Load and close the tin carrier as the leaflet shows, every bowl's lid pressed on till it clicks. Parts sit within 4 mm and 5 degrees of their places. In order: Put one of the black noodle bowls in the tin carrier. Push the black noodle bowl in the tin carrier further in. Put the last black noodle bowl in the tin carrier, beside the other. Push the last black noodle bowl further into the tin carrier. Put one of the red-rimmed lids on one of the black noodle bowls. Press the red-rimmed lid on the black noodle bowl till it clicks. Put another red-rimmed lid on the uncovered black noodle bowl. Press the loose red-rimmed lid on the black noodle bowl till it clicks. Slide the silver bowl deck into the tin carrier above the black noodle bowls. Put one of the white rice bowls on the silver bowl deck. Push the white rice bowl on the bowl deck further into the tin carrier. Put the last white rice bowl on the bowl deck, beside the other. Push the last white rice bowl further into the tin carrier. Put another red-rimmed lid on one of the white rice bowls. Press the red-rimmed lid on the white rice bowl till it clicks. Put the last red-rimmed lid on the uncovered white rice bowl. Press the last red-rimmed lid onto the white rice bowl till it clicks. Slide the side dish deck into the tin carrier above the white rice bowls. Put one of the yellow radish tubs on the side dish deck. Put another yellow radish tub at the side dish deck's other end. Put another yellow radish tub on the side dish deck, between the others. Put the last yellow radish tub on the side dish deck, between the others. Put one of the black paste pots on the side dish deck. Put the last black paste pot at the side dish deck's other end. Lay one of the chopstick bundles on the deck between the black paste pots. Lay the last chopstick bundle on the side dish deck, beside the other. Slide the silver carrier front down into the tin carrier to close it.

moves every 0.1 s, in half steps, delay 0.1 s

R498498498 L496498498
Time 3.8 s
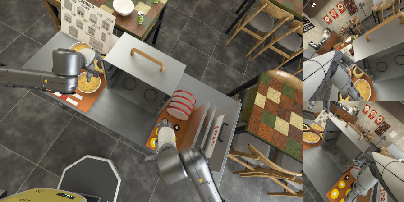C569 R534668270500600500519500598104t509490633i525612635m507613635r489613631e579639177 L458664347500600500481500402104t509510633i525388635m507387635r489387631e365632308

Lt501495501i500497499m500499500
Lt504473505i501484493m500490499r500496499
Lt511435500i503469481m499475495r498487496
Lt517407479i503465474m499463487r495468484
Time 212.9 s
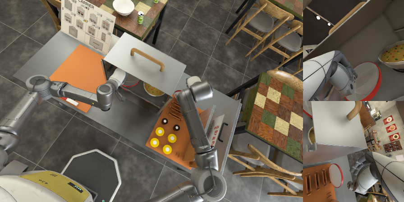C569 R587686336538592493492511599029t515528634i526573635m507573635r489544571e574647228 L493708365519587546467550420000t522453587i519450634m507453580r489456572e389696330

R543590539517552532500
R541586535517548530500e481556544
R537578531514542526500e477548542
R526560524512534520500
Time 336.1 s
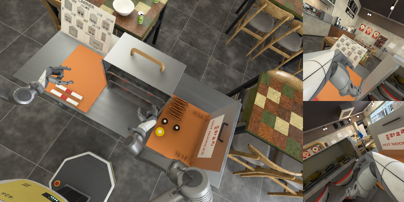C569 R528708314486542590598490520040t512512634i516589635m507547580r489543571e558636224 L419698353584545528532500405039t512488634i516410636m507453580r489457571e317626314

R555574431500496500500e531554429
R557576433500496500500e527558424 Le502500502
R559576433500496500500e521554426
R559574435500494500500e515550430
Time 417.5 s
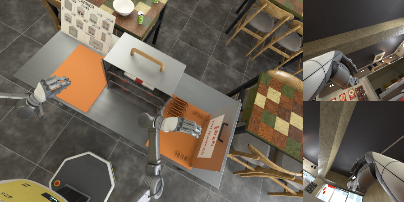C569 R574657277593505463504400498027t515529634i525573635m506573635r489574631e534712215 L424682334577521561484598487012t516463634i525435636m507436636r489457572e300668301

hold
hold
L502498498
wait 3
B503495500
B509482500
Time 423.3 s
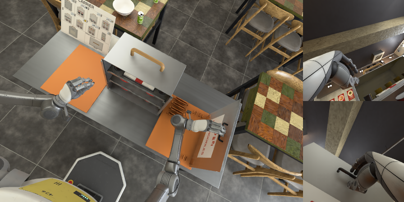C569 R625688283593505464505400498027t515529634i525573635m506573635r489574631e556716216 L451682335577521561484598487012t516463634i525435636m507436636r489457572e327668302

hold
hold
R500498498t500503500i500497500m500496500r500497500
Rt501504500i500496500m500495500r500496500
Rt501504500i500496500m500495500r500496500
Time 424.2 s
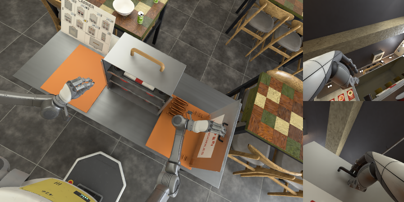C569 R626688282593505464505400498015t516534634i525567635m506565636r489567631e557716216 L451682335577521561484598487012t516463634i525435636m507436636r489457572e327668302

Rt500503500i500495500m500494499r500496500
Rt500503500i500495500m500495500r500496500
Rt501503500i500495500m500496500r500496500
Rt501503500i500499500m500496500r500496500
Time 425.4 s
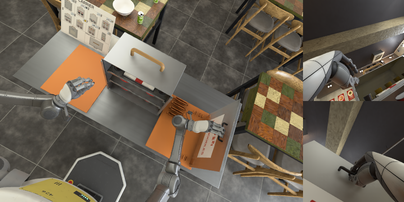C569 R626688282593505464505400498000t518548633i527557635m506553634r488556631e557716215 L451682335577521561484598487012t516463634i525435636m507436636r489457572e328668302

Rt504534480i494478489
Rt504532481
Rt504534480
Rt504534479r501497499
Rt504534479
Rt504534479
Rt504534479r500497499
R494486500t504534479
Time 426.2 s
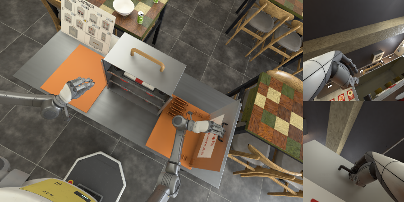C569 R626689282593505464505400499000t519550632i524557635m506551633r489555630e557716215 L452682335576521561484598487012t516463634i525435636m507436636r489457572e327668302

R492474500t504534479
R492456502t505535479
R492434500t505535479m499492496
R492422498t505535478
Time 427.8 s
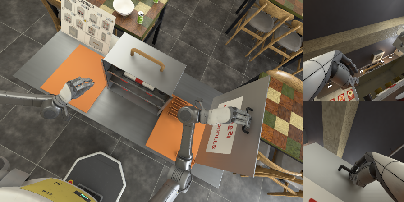C569 R616629285597505476505400499000t519550632i524557635m505548632r489553630e567700224 L451682335577521561484598487012t516463634i525435636m507436636r489457572e327668302

R448398509500480498500t505535478
R444398509500478498500t505535478
R442398509500478500500t505535478i496476487
R440400511502478500500t505535478e495452548
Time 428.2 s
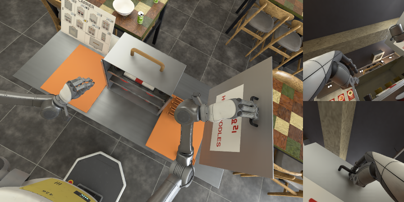C569 R605608288599505490505400500000t519550632i524557635m505548632r489553630e568693231 L451682335577521561484598487012t516463634i525435636m507436636r489457572e327668302

R440404511502478498500t505535478
R440418511500478498500t505535478i496476487
R440438511500476498500t505535478
R438460513500476500500t505535478r500502501
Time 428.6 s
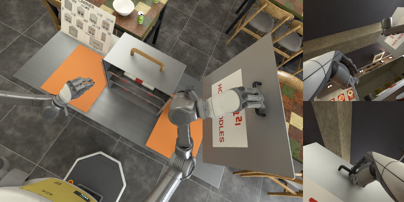C569 R593591292600505506505400501000t519550632i524557635m505548632r489553630e566683241 L451682335576521561484598487012t516463634i525435636m507436636r489457572e327668302

R434476517502474500500t505535478
R430486519502474500500t505535478e476500524
R426494521500472498500t505535478e476504520
R422498523500470500500t505535478e472508523
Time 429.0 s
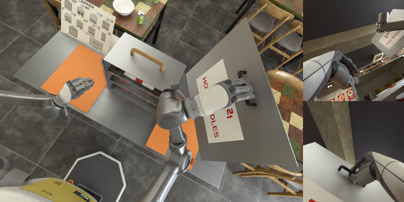C569 R579586297597505524505400501000t519550632i524557635m505548632r489553630e560681248 L451682335576521561484598487012t516463634i525435636m507436636r489457572e327668302

R420506527500468500500t505535478e466514523
R417508530502468500500t505535478e464516521
R413512534502466500500t505535478e462518521
R411512536500464500500t505535478e460518521
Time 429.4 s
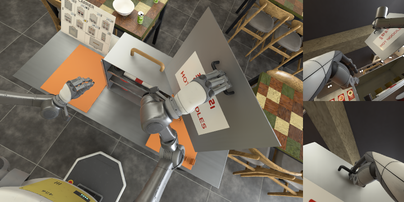C569 R561588305589504546504400502000t519550632i524557635m505548632r489553630e554683252 L451682335577521561484598487012t516463634i525435636m507436636r489457572e327668302

R409512538500464500500t505535478e460518519
R407512540500464500500t505535478r500502501e460516517
R407512542500464500500t505535478e460516517
R409510544500464500500t505535478e462514517
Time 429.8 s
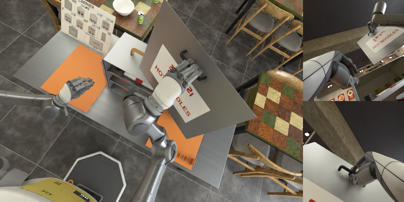C569 R541591315574504567503400503000t519550632i524557635m505548632r489554630e545686257 L451682335577521561484598487012t516463634i525435636m507436636r489457572e327668302

R411508544500464500500t505535478e466510515
R419504539502466500500t505535477e472506513
R425500537502468500500t505535477e494488508
R435496531500472500500t504535477i495475486r500502502e508476508
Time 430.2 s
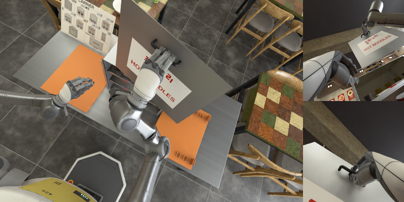C569 R522593325556504583502400503000t519550631i524557635m505548632r489554630e538688260 L451682335577521561484598487012t516463634i525435636m507436636r489457572e328668302

R444496527500476500500t504535478e504482508
R452498525500478500500t504533480e492494508
R458496521500482500500t504533479m501494496r500500501e490500506
R464496517500486500500t504534479e492494506
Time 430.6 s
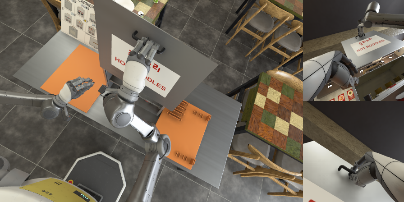C569 R510593332541504591502400504000t519550632i525557635m505549632r489554631e538685262 L451682335577521561484598487012t516463634i525435636m507436636r489457572e328668302

R474496510500488500500t504534479m500495497r500499500e504490502
R484496506500492500500t505535479m498496498e508488502
R492496500500494500500t505535479
R496496498t504534479
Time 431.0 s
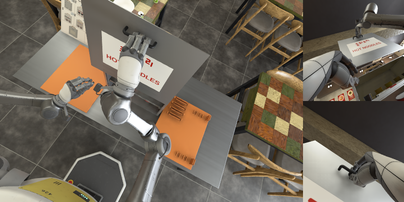C569 R504593335535504594501400504000t519550632i525557635m506549632r489553631e537683263 L451682335577521561484598487012t516463634i525435636m507436636r489457572e328668302

R498496496t504534479m500494497
Rt504534479
Rt504534479m499495497
Rt505535479i494475486m498496498
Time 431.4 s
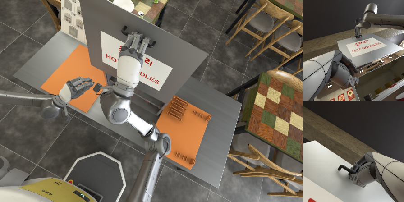C569 R503593335534504594501400504000t519550632i525557635m507549632r489553631e537683263 L451682335577521561484598487012t516463634i525435636m507436636r489457572e328668302

Rt505535479
Rt504535479m500494497
R502494492t504535479m500494497
Rt504535479m499495497
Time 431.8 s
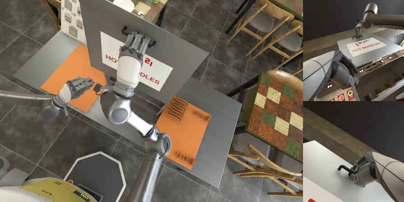C569 R504593335534504594501400504000t519550632i525557635m507549632r489553631e537683263 L451682335577521561484598487012t516463634i525435636m507436636r489457572e328668302

Rt505535478m498496498
Rt504535479
Rt504535479m500494497
R502498496t504535479 L504496496
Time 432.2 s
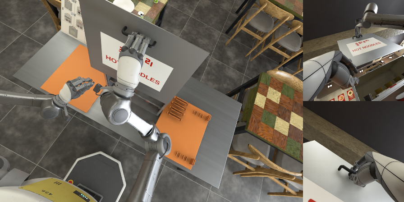C569 R504593335534504594501400504000t519550632i525557635m506549632r489554632e537683263 L451682335577521561484598487012t516463634i525435636m507436636r489457572e328668302

R502502496t504535479i494474486 L520490492
R504506498t505535479m499496498 L544482487
R506512500t505535478 L570472485
R508518500t505535478 L590464480e573548539
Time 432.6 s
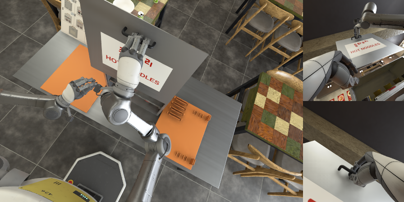C569 R504594335534504594501400504000t519550632i525557635m507548632r489553631e537684262 L457680334576521561484598487012t516463634i525435636m507436636r489457572e330671304

R508522502t505535479 L600460478e589548544
R506520500500500498500t505535479 L600462478e595544542
R504516500t505535479 L588468486e587534536
R502510498t505535479 L572472497
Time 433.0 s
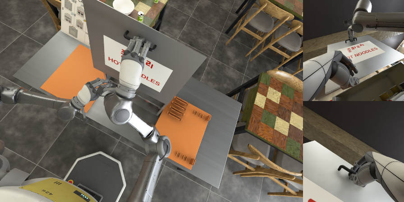C569 R505599337534504594500400504000t519550632i525557635m507549632r489553631e538687260 L477673331577521561484598487012t516463634i525435636m507436636r489457572e347681312

Rt505535479 L548482511
Rt505535479 L530490523
Rt505535479 L521496532
Rt505535479 L519498532e518490512
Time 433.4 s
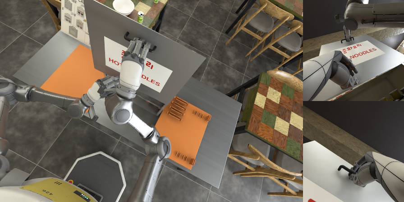C569 R505601337534504594500400504000t519550632i525557635m507549632r489553631e538689259 L486670335576521561484598487012t516463634i525435636m507436635r489457572e358684316

Rt505535479 L517498530
Rt505535479 L516498526m500499500
Rt505536479 L510498516
Rt505536478 L506496506
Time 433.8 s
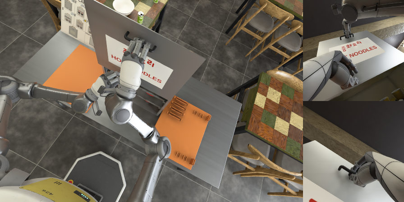C569 R505601337534504594500400504000t519549632i525556635m507549633r489553631e538689259 L490670341577521561484598487012t516464634i525435636m507436635r489457572e361682318

R500496494t505536478
Rt506536478m498495497
Rt506536478
Rt506536478m499494497
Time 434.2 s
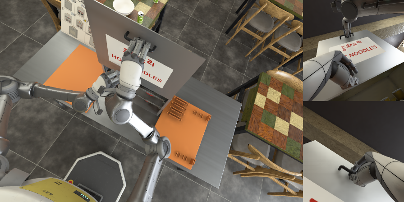C569 R505600337534504594500400504000t519550632i525557635m506549633r489553631e538689259 L490670342576521561484598487012t516464634i525435636m507436635r489457572e361682318

Rt506536478m500494496
Rt506536478
Rt506536478m501494496
Rt506536478m502493496r500502501 Lm500498501
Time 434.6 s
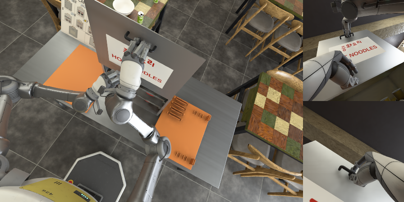C569 R505601337534504594500400504000t519549632i525556635m504548632r489553631e538689259 L490670342576521561484598487012t516464634i525435636m507436635r489457572e361682318

Rt506536478
Rt506536478m500495497 L502498494
Rt506536478m500494497 Lm500499500
Rt506536478m500495497
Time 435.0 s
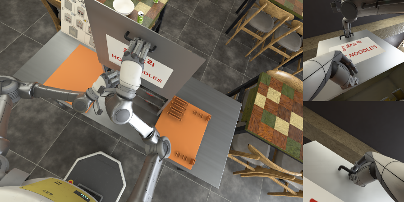C569 R505600337534504594500400504000t519549632i525556635m507549633r489553631e538689259 L490670342576521561484598487012t516464634i525435636m507435636r489457572e361682318

Rt506536477
Rt506536478
R502496496t506536477 L504496498
R504496498500502500500t506537477 L506496502
R506496502t506537477 L508498504
R506496506500502498500t506537477 L510498508m500500501
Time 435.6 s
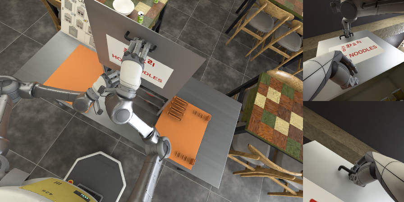C569 R506600337534504594500400504000t519549632i525556635m507549633r489553631e538689259 L491670342576521561484598487012t516464634i525435636m507435635r489457572e362682318

R506496508t506537477 L510498510
R508496508t507537477 L510498512
R508496506t507537477 L508498510
R506496504t507537477 L506498508
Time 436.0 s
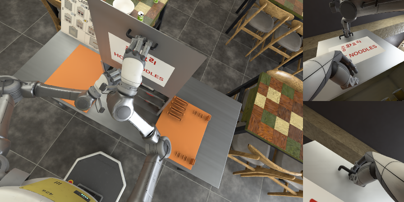C569 R507600340535503594499400504000t519549632i525556635m507549633r489553631e539688259 L492670345577521561484598487012t516464634i525435636m507435636r489457572e364682319

Rt507537477 L504496502m500500499
Rt507537477 L502498500
R502496496t507537477r500502502 L502498500
Rt507537477
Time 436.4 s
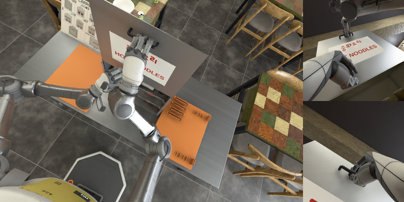C569 R508600341535503594499400504000t519549632i525556635m507549633r489553631e539688259 L493670346577521561484598487012t516464634i525435636m507436635r489457572e364682319

Rt507537477m498494497 Lm500499501
Rt507537477
Rt507537477m499494496
R500498496t507537477m500493496r500502501 L502500498m500498502
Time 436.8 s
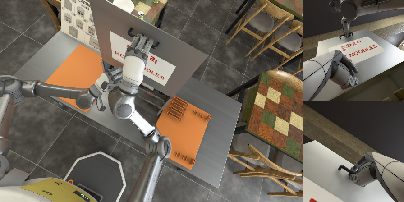C569 R508600341536504593499400504000t519549632i525556635m505548633r489553631e539688259 L493670346577521561484598487012t516464634i525435636m507436634r489457572e364682319

R498500496t507537477 L502502498
R496502498t507537477m498494496e506500498 L502506498e504496502
R494504498498498498500 L502508498m500497502
R494506500m499493496 L502508500
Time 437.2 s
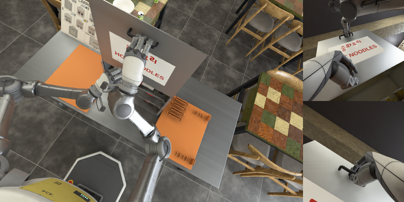C569 R507601341535503593499400504000t519549632i525556635m506548633r489553631e539688259 L493671346577521561484598487011t516464634i525435636m507437635r489457572e364682319

R494506500498498498500m501493496 L502508500
R494504500 L498506500m500496502
R494500500 L496502502
R494500498 L494500502
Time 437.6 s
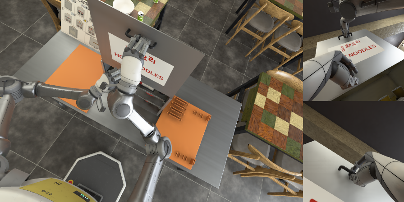C569 R506602342535504593497400505000t519549632i525556635m504548633r489553631e539688259 L493673346576521561484598487011t516464634i525435636m507437635r489457572e364683319

Ri494474485m501493495 L494500502m500495502
R500500496r500502502 L496502502
R504502494m500493496 L500504500
R506506494500498502500m498494497 L502504500m500495501
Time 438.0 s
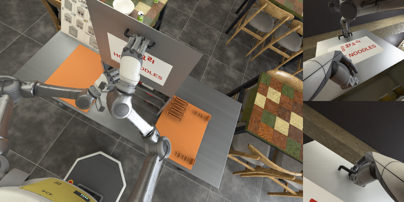C569 R505603342535504593497400505000t519549632i525556634m507548633r489553631e538689259 L492673347577521561484598487012t516464634i525435636m507436635r489457572e363683319

R508508494502498504500m498495497 L504506500
R508508494m498494496 L504506500
R506508494m500493495 L504506498
R504506494500498502500 L504506498
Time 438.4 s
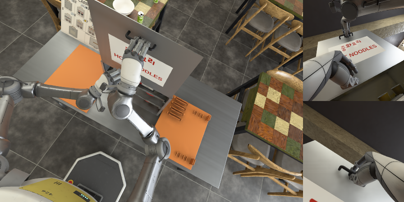C569 R506605342536504593498400504000t519549632i525556634m505548633r489553631e538691258 L492675347577521561484598487012t516464634i525435636m507435634r489457572e363683318

R504506494m501493495 L504508498
R502506494t508537476m500493496 L504508498m500495503
R502506496m499494496 L504506498
R502504496 L504504498
